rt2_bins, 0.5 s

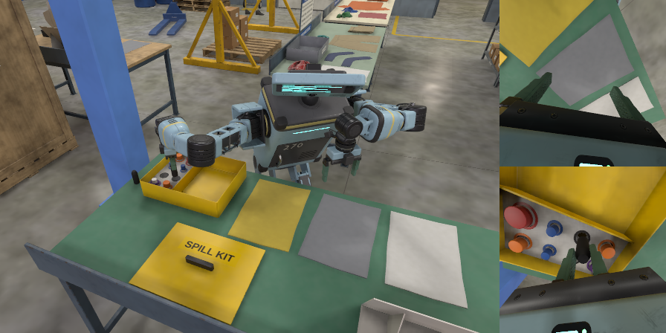R 4 -588 126, -1 1 -100, 100 -8 -1, 26. L 432 -7 248, 0 0 -100, 0 100 0, 110. Base. Camera 1257 -598 996, -77 23 -59, 29 96 -1

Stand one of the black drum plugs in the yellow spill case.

0 128 128 121 128 128 128 207 128 128 128 128 128 128 0 128 128 128
